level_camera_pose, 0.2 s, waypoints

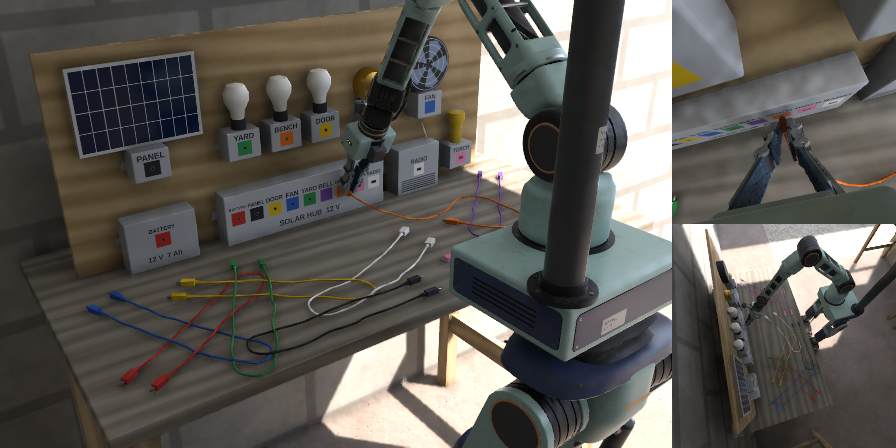R 14 602 1485, -27 87 41, 84 1 54, 11. Base. Camera 684, -1 43 90, 100 3 0
R503650621473587541584501554011 B500500500

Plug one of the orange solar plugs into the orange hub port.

R502650624472586542584500554000
